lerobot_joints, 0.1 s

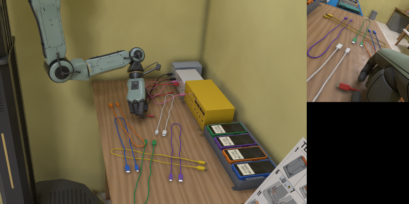R joints -16 -2 98 -36 -107 126, 455 -32 12, 23 -6 -97, -38 -92 -4, 13, tips 22 34 129, 23 79 131, 8 52 89, -13 48 80. Torso joints 730. Base. Camera 158 -1333 830, 22 84 -49, 97 -22 5
{"j1.pos": -16.2, "j2.pos": -2.0, "j3.pos": 97.9, "j4.pos": -36.2, "j5.pos": -107.1, "j6.pos": 126.0, "grip.pos": 11, "thumb_x.pos": 22.1, "thumb_y.pos": 33.6, "thumb_z.pos": 128.6, "index_x.pos": 23.0, "index_y.pos": 79.4, "index_z.pos": 130.9, "middle_x.pos": 8.1, "middle_y.pos": 52.3, "middle_z.pos": 89.1, "ring_x.pos": -13.4, "ring_y.pos": 48.4, "ring_z.pos": 79.8, "t1.pos": 730.4, "forward.pos": 0.0, "left.pos": 0.0, "turn_left.pos": 0.0}

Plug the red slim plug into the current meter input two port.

{"j1.pos": -16.8, "j2.pos": -2.1, "j3.pos": 100.0, "j4.pos": -36.5, "j5.pos": -109.1, "j6.pos": 125.2, "grip.pos": 12, "thumb_x.pos": 22.4, "thumb_y.pos": 33.4, "thumb_z.pos": 128.9, "index_x.pos": 22.9, "index_y.pos": 79.2, "index_z.pos": 130.9, "middle_x.pos": 8.1, "middle_y.pos": 52.4, "middle_z.pos": 88.4, "ring_x.pos": -13.9, "ring_y.pos": 48.9, "ring_z.pos": 79.3, "t1.pos": 730.4, "forward.pos": 0.2, "left.pos": 0.0, "turn_left.pos": 0.0}
